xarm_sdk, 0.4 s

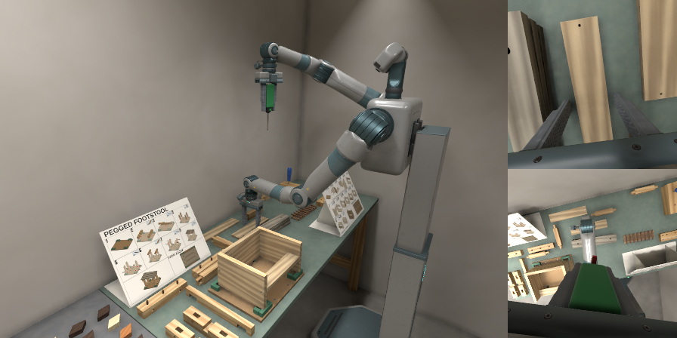R 575 152 675, 0 0 -100, -36 -93 0, 42. L 667 159 18, 0 0 -100, 100 -1 0, 80. Base. Camera -213 1335 823, 56 -77 -31, -80 -59 1
right.set_servo_cartesian([574.6, 152.1, 675.0, -179.9, -0.2, -21.1])
right.set_gripper_position(278)
left.set_servo_cartesian([666.7, 158.7, 17.9, -180.0, 0.1, 89.7])
left.set_gripper_position(530)
base.move(0.0, 0.0, 0.0)

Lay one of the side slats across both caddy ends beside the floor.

right.set_servo_cartesian([574.3, 152.0, 676.0, -179.9, -0.2, -21.1])
right.set_gripper_position(209)
left.set_servo_cartesian([666.0, 159.2, 15.7, -180.0, 0.1, 89.7])
left.set_gripper_position(264)
base.move(-0.1, 0.1, 0.0)
